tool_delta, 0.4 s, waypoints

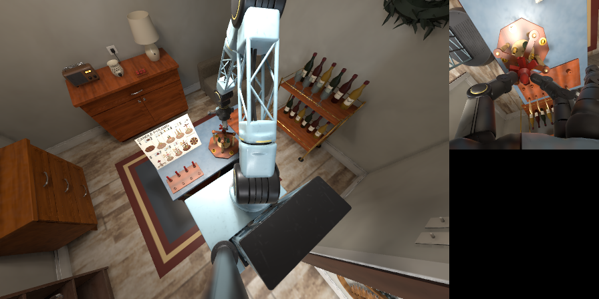R -6 846 680, 0 100 3, -17 -3 99, 24, tips 0 -25 175, 30 119 162, 0 23 178, -30 112 167. Camera 1150, 0 87 49, 100 0 0

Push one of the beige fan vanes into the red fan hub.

R499500486500500500501t500499500i500505496m500500500r500509493
